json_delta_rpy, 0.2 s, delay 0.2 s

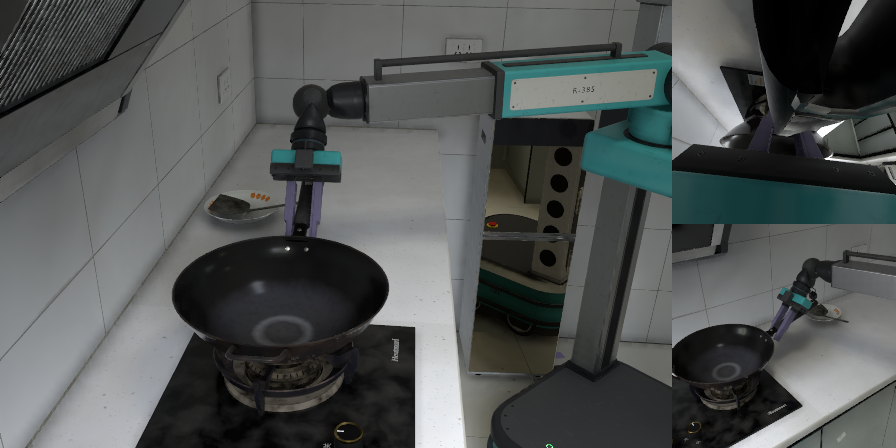R 813 -263 154, 45 46 -77, -71 71 1, 31. Camera 1480 657 719, -57 -70 -43, -78 63 1

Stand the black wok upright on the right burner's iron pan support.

{"arm": {"position": {"x": -0.1, "y": -0.7, "z": -5.2}, "rotation": {"roll": -2.0, "pitch": 1.5, "yaw": -0.3}, "grip": 0.00}}
